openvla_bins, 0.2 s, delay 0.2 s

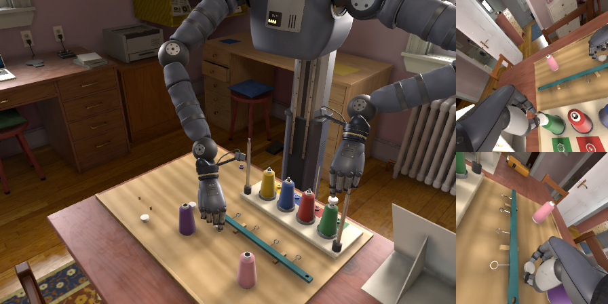R -29 211 1025, 0 85 52, 22 51 -83, 10, tips 15 29 124, 15 64 126, 7 45 63, -10 42 56, -22 42 51. L 282 101 916, 0 85 52, 46 -46 76, 1, tips 16 -35 125, 16 -58 126, 7 -43 75, -10 -40 66, -21 -39 60. Base. Camera 746, -1 -85 -52

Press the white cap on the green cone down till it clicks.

140 108 121 128 127 128 0 128 128 128 128 128 128 128 128 128 128 128 128 128 128 128 128 128 128 128 128 128 2 128 128 128 128 128 128 128 128 128 128 128 128 128 128 128 128 128 128
